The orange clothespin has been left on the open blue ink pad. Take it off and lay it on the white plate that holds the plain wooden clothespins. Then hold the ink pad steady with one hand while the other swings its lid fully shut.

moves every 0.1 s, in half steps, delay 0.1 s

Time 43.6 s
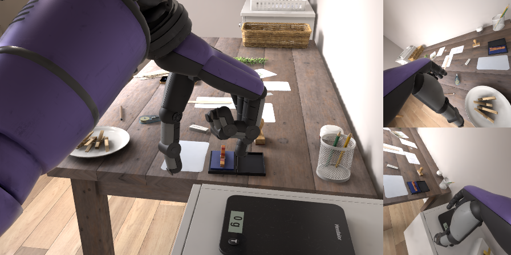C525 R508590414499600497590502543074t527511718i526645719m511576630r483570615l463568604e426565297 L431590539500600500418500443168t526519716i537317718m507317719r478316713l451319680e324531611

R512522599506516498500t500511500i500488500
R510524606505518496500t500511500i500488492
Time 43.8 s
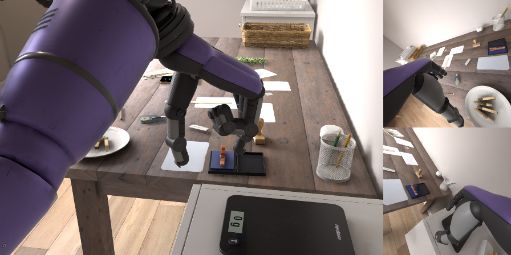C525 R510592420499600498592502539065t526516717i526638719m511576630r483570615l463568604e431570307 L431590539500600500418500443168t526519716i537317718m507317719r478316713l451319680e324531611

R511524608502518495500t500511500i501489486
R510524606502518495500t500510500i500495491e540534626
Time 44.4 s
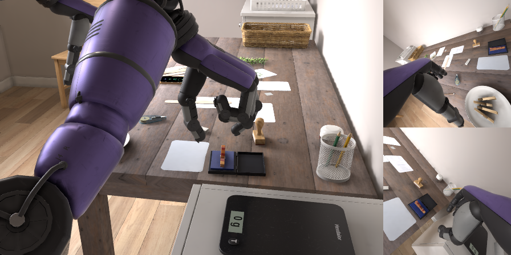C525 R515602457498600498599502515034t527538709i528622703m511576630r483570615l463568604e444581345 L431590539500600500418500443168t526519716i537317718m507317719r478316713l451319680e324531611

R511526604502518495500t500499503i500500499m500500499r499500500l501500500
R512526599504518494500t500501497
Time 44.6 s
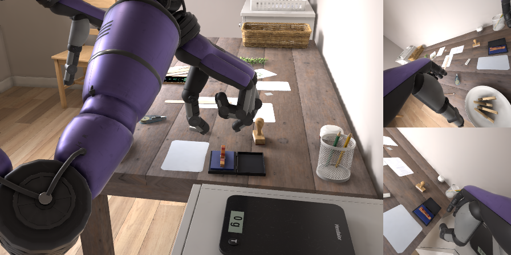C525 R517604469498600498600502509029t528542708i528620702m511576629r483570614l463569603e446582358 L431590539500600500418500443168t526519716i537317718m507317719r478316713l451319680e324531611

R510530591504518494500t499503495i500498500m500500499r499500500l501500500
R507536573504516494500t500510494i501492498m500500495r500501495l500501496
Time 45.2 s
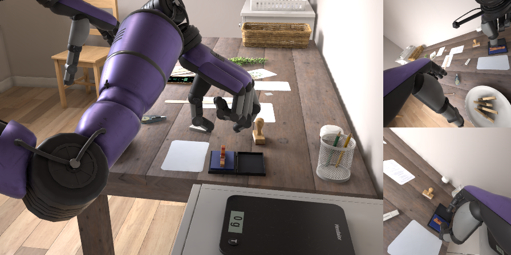C525 R519615489498600498600501492026t528545701i528619702m511576629r482570615l462568604e445585385 L431590539500600500418500443168t526519716i537317718m507317719r478316713l451319680e324531611

hold
hold
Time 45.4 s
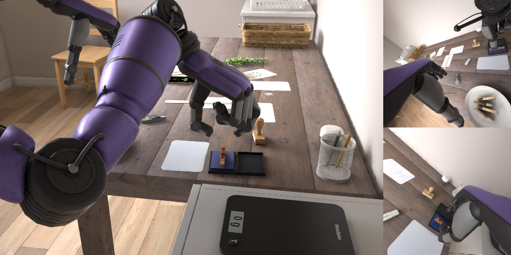C525 R520618489500600499600500491030t528542701i528621702m511576630r482570616l463569604e444587384 L431590539500600500418500443168t526519716i537317718m507317719r478316713l451319680e324531611

hold
hold
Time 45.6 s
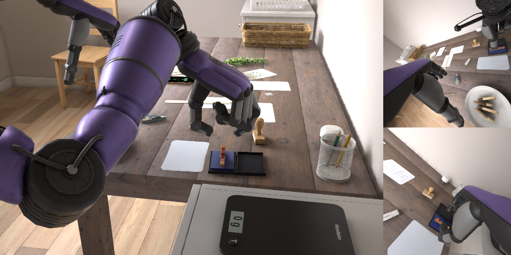C525 R520618489500600500600500491030t528542700i528621702m511576630r482570616l463568604e444587383 L431590539500600500418500443168t526519716i537317718m507317719r478316713l451319680e324531611

hold
R497496497
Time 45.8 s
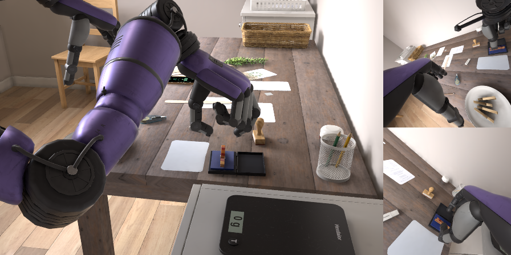C525 R520618489500600500600500491030t528542700i528622702m511576630r482570616l463568604e444588383 L431590539500600500418500443168t526519716i537317718m507317719r478316713l451319680e324531611

hold
R497496497
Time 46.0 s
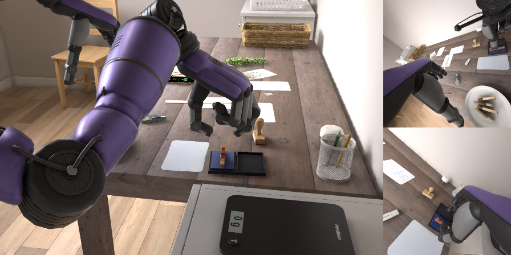C525 R519618489500600500600500491030t528542700i528622702m511576630r482570616l463568604e444588383 L431590539500600500418500443168t526519716i537317718m507317719r478316713l451319680e324531611

hold
hold
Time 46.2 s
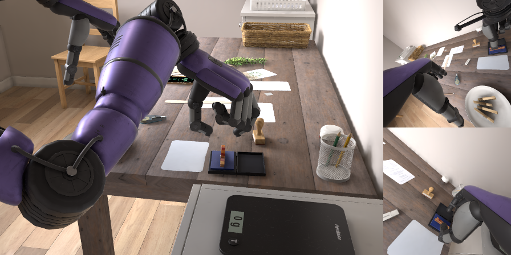C525 R519618489500600500600500491030t528542700i528622702m511576630r482570616l463568604e444588383 L431590539500600500418500443168t526519716i537317718m507317719r478316713l451319680e324531611

R498500501t500501500i500499499
R499514503t502510495i502491495
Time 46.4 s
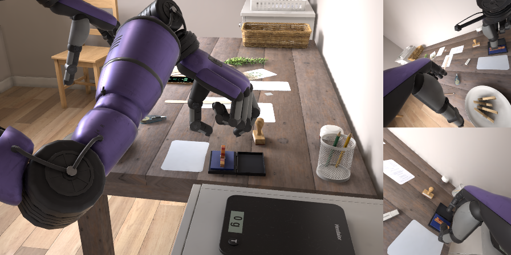C525 R519618489500600500600500491030t528542700i528621702m511576630r482570616l463568604e444588383 L431590539500600500418500443168t526519716i537317718m507317719r478316713l451319680e324531611

R501530502501500502500t501512495i502489495
R500542500i502490497
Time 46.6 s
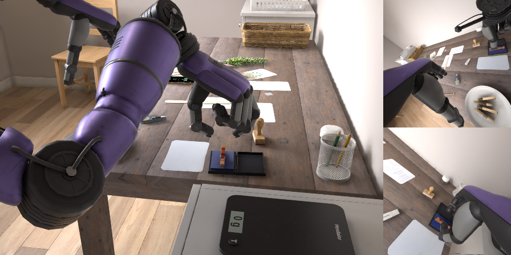C525 R519620489500600500600500491023t529548698i529617699m511576630r482570616l463568604e444588383 L431590539500600500418500443168t526519716i537317718m507317719r478316713l451319680e324531611

R500542500t500504499i500494500
R496536502i500497500
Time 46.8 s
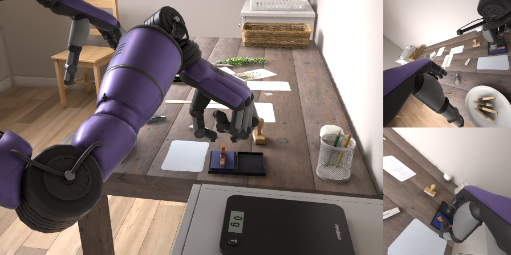C525 R520625489499600500600501491014t529554696i530611698m511576630r482570616l463568604e443590383 L431590539500600500418500443168t526519716i537317718m507317719r478316713l451319680e324531611

R496530500t501502500
R497522499
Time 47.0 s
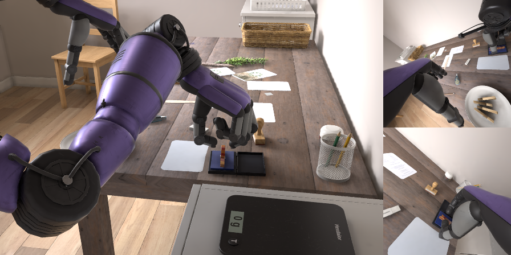C525 R519629490499600500600501491013t529554696i530610698m511576630r482570616l463568604e441591383 L431590539500600500418500443168t526519716i537317718m507317719r478316713l451319680e324531611

R497516499
R497510499
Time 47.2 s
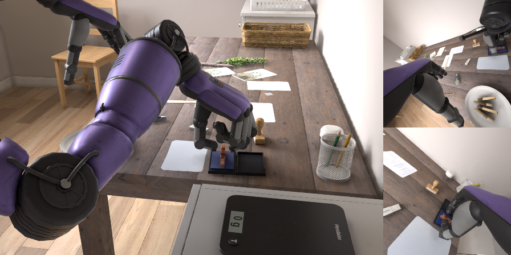C525 R520631489499600500600501491012t529555696i530610698m511576630r482570616l463568604e440593382 L431590539500600500418500443168t526519716i537317718m507317719r478316713l451319680e324531611

R497506499
R499502498
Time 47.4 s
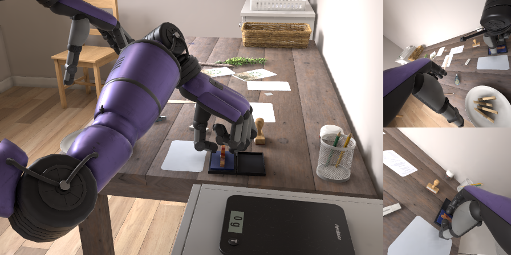C525 R519633489499600500600501491011t530556696i530610698m511576630r482570616l463568604e440593382 L431590539500600500418500443168t526519716i537317718m507317719r478316713l451319680e324531611

Re504492516
hold
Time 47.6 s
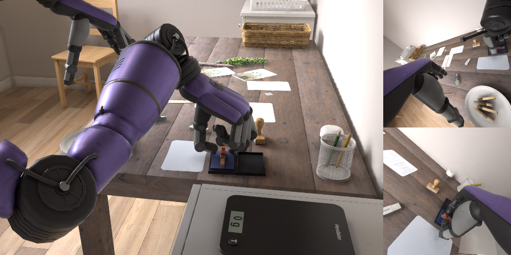C525 R520634489499600500600501491011t530556696i530610698m511576630r482570616l463568604e440594382 L431590539500600500418500443168t526519716i537317718m507317719r478316713l451319680e324531611

Ri501499500
Rt500503500i501495500
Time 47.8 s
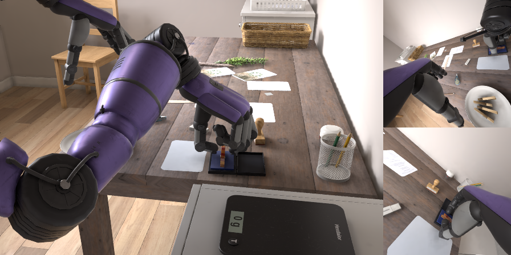C525 R520633489500600500600500491011t530556696i530610698m511576630r482570616l463568604e440593381 L431590539500600500418500443168t526519716i537317718m507317719r478316713l451319680e324531611

hold
R497498499t500504500i500495500
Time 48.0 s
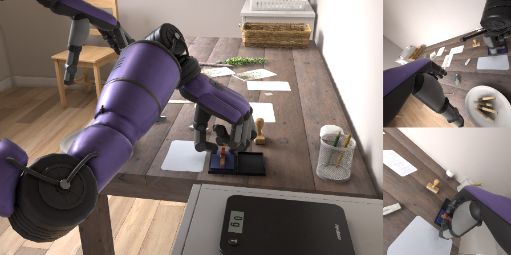C525 R520633489499600500600501491009t530557696i531608698m511576630r482570616l463568604e440593381 L431590539500600500418500443168t526519716i537317718m507317719r478316713l451319680e324531611

Ri500495500
Rt500502500i500495500
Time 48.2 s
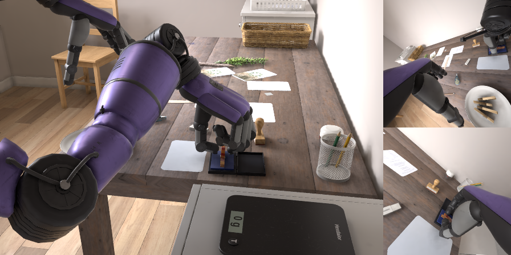C525 R520633489499600500600501491005t530559696i531605698m511576630r482570616l463568604e440593381 L431590539500600500418500443168t526519716i537317718m507317719r478316713l451319680e324531611

Rt500502500i501494500
Rt500503500i501494499
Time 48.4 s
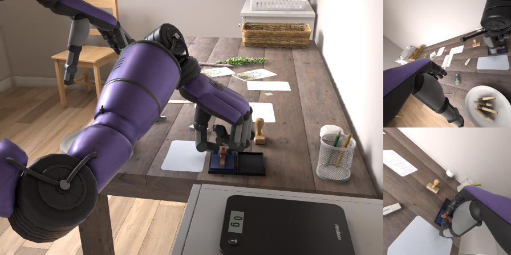C525 R520633489500600500600500491003t530560696i531603699m511576630r482570616l463568604e440593381 L431590539500600500418500443168t526519716i537317718m507317719r478316713l451319680e324531611

Rt499503500i501494499m499500500
Rt500504500i501494500
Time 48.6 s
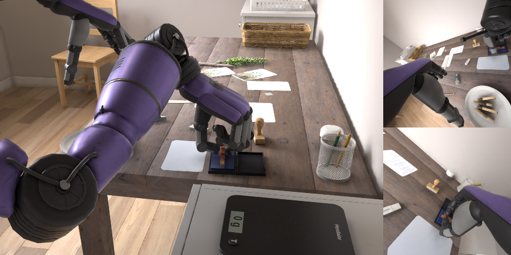C525 R520634489500600500600501491000t530561696i532600699m511576630r482570616l463568604e440593381 L431590539500600500418500443168t526519716i537317718m507317719r478316713l451319680e324531611

Rt500504500
Rt500500499i500499499r500500499
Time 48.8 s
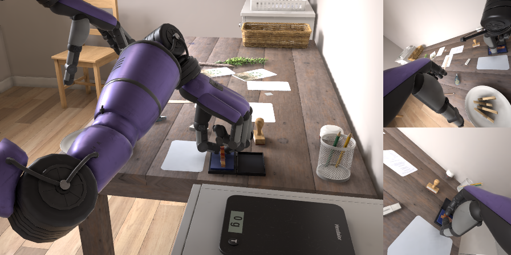C525 R520633489500600500600501491000t529563696i532597699m510576629r482570616l463568604e440593381 L431590539500600500418500443168t526519716i537317718m507317719r478316713l451319680e324531611

Rt500502498i499497497m501500497r500501496l500500497
Rt501504497i500495496m501499494r500500495l501501495
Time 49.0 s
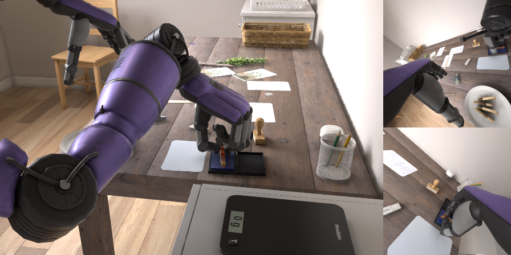C525 R520633489500600500600500491000t529563696i532597699m510576629r482570616l463568604e440593381 L431590539500600500418500443168t526519716i537317718m507317719r478316713l451319680e324531611

Rt501505498r500500495
Rt501506499i501495498m500500494r500500495l502501496
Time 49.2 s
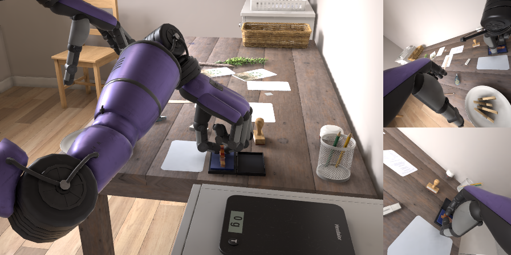C525 R520634489499600500600501491000t529563695i532596697m511576625r483570612l463569600e440593381 L431590539500600500418500443168t526519716i537317718m507317719r478316713l451319680e324531611

Rm500500494r500501495l501501496
Rm500500494r500501495l501501496
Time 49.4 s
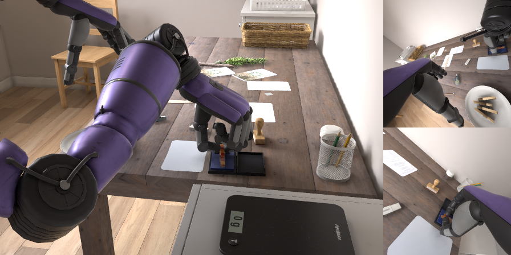C525 R520633489500600500600501491000t529564695i532596698m511576622r483570609l463570598e440593381 L431590539500600500418500443168t526519716i537317718m507317719r478316713l451319680e324531611

Rm500500495r500501495l500501496
Rm500500495r500501495l500501496
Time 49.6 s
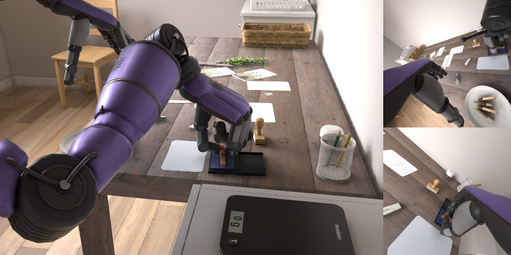C525 R520634489500600500600501491000t529564695i532596698m511575618r483571606l463570596e440593381 L431590539500600500418500443168t526519716i537317718m507317719r478316713l451319680e324531611

Rm500500495r500501495l500501496 L496496502
R497490499m500501495r499501496l500501496 L487488514
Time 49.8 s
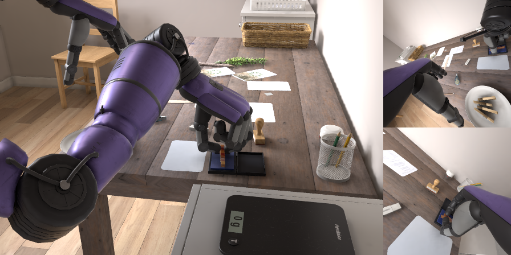C525 R520633489500600500600501491000t529564695i532596698m511576615r483571603l462571593e440593381 L431590539500600500418500443168t526519716i537317718m507317719r478316713l451319680e324531611

R497482499m500502497r499502497l500501497 L478480529
R497472499 L469472539
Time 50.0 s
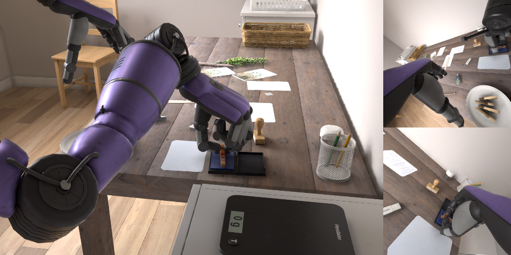C525 R520633489500600500600501491000t529564695i532596698m511576612r483571600l462572591e440593381 L430589541500600500418500443168t526519716i537317718m507317719r478316713l451319680e323531612

R497464499m500502498r500503498l500501499 L468472542
R499454498500496500500 L473476538
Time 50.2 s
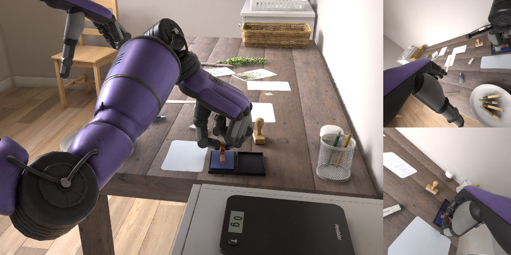C525 R519630489500600500600500491000t529564695i532596698m511577611r482573599l462572590e441592381 L426586546501600500418501443168t526519716i537317718m507317719r478316713l451319680e319530616

R494446500500490500500 L478480529e477494518
R468446502500484500500 L485488517e489494509
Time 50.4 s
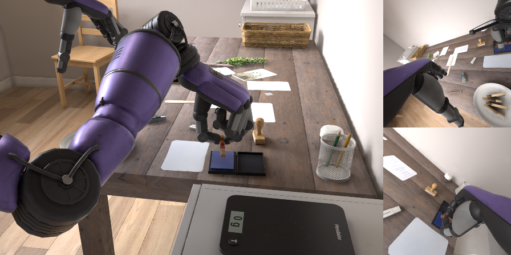C525 R519626490500600501600500493000t529564695i532596698m511579610r483574598l461573589e442591382 L424584549501600500417501444168t526519716i537317718m507317719r478316713l451319680e315530619

R436454508501480502500 L493494503
R410472512501478502500
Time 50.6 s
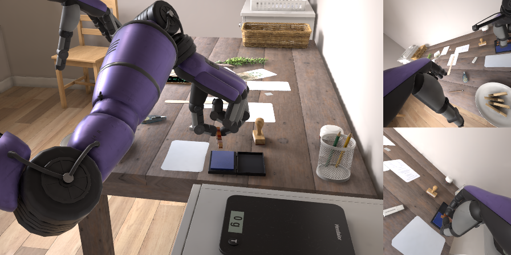C525 R515619490500600501600500500000t529564695i532596698m511579609r483574598l461573589e443589380 L423583551500600499417500444168t526519716i537317718m507317719r478316713l451319680e313528621

R396488516501478502500e491514493
R390498516499478503500 L499498498
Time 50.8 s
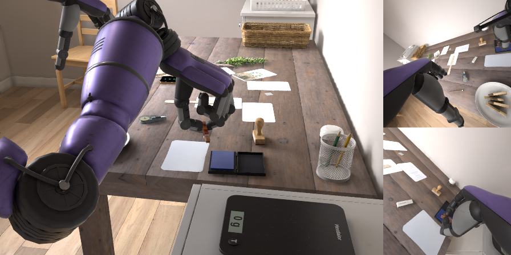C525 R505616492501600502600499509000t529564695i532596698m511579609r483574598l461573589e442591378 L423583551500600499418500443168t526519716i537317718m507317719r478316713l451319680e313528621

R391498514500478504500
R391498516500478506500
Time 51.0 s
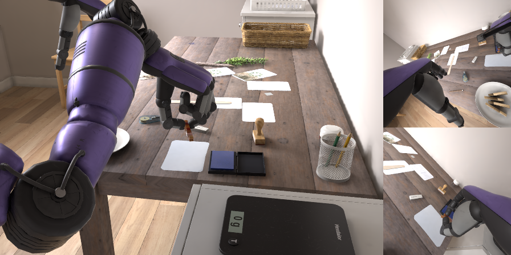C525 R496616493502600502599498515000t529564695i532596698m511579609r483574598l461573589e441593375 L423583551500600500418500443168t526519716i537317718m507317719r478316713l451319680e313528621

R390500516499480507500
R388500517499480507500
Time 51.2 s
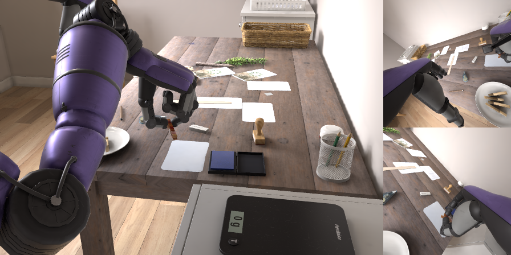C525 R481616495501600503597498524000t529564695i532596698m511579609r483574598l461573589e439595374 L423583551500600500418500443168t526519716i537317718m507317719r478316713l451319680e313528621

R390498516498478505500e489514515
R391498516498478505500e491512515
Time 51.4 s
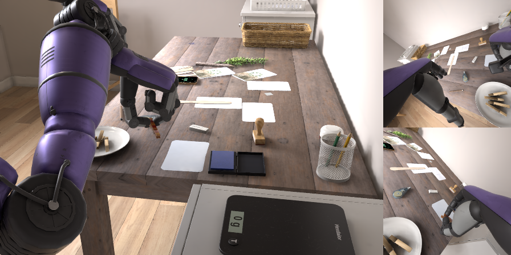C525 R469616497501600503595498531000t529564695i532596698m511579609r483574598l461573589e437598374 L423583551500600500418500443168t526519716i537317718m507317719r478316713l451319680e313528621

R390498516500478506500e489514520
R388500517500478506500e485516521
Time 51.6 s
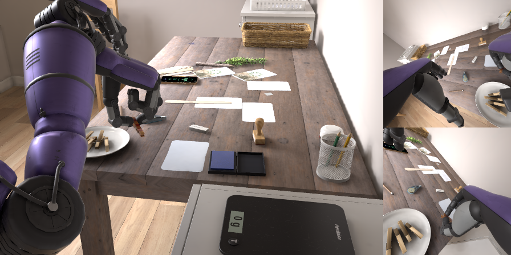C525 R458615498501600503592498539000t529564695i532596698m511579609r483574598l461573589e436599375 L423583551500600500418500443168t526519716i537317718m507317719r478316713l451319680e313528621

R388500517499478507500
R390498516498478505500
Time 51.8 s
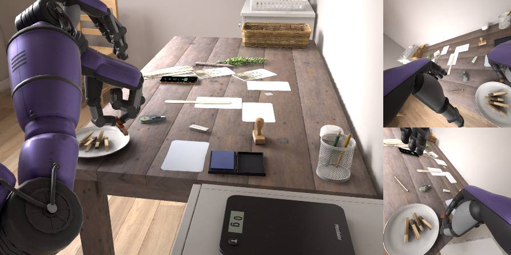C525 R446615500500600504589498546000t529564695i532596698m511579609r483574598l461573589e434601376 L423583551500600500418500443168t526519716i537317718m507317719r478316713l451319680e313528621

R390498516498478505500
R392500517500478506500
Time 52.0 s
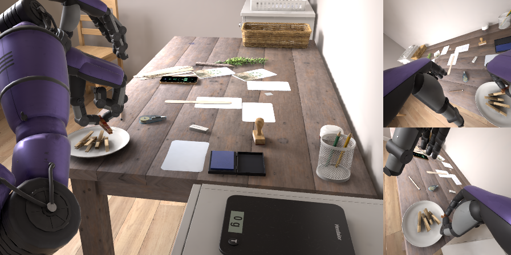C525 R434615502500600504585498553000t529564695i532596698m511579609r483574598l461573589e432603378 L423583551500600500418500443168t526519716i537317718m507317719r478316713l451319680e313528621

R400502514500478506500
R410506514500480504500
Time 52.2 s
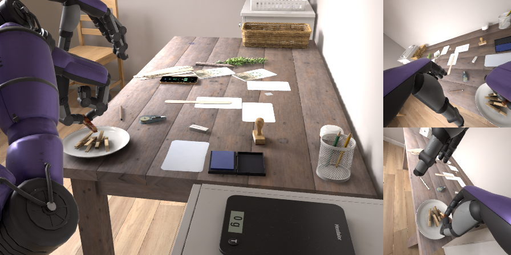C525 R423615503499600504581498559000t529564695i532596698m511579609r483574598l461573589e430605382 L423583551500600500418500443168t526519716i537317718m507317719r478316713l451319680e313528621

R427512511500482504500e488510514
R453526507498486505500e492510492
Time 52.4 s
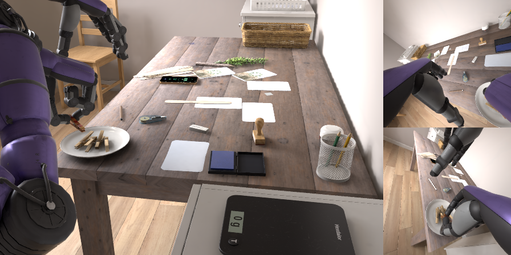C525 R414616505498600504576498565000t529564695i532596698m511579609r483574598l461573589e428607384 L423583551500600500418500443168t526519716i537317718m507317719r478316713l451319680e313528621

R477532503500490504500
R492522501
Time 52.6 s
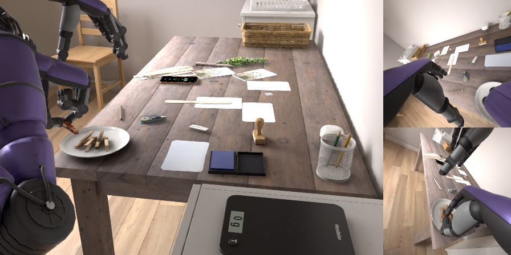C525 R410619505498600503573499568000t529564695i532596698m511579609r483574598l461573589e427608385 L423583551500600500418500443168t526519716i537317718m507317719r478316713l451319680e313528621

R497508499502498504500
hold
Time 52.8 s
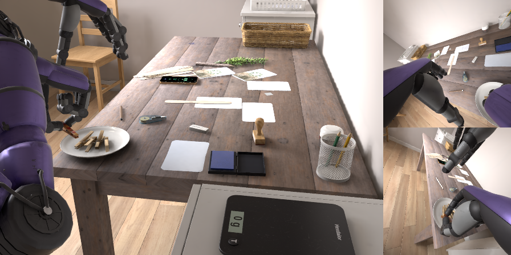C525 R410621506497600504572500569000t529564695i532596698m511579609r483574598l461573589e427609383 L423583551500600500418500443168t526519716i537317718m507317719r478316713l451319680e313528621

hold
hold
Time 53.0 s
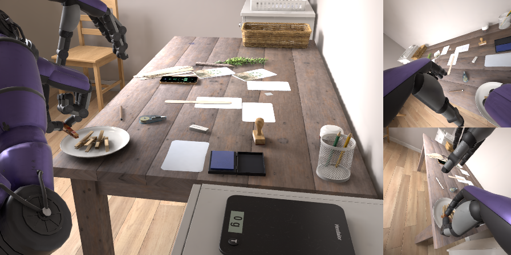C525 R410621506496600504572500569000t529564695i532596698m511579609r483574598l461573589e427609382 L423583551500600500418500443168t526519716i537317718m507317719r478316713l451319680e313528621

hold
hold
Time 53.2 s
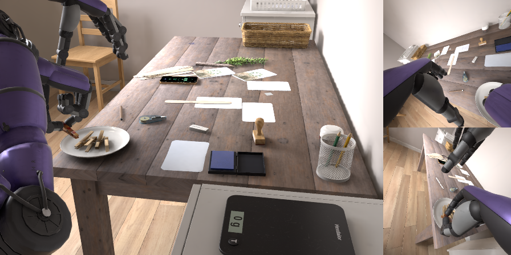C525 R410621506496600504572500569000t529564695i532596698m511579609r483574598l461573589e426609382 L423583551500600500418500443168t526519716i537317718m507317719r478316713l451319680e313528621

L497496497
hold
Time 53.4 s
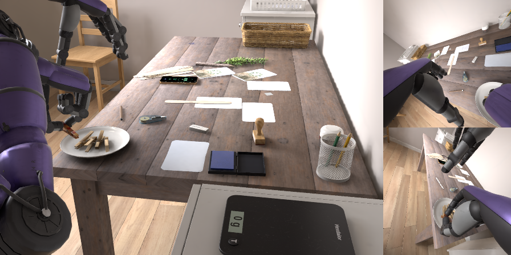C525 R410621506496600504572500569000t529564695i532596698m511579609r483574598l461573589e426609382 L423583551500600500418500443168t526519716i537317718m507317719r478316713l451319680e313528621

hold
hold
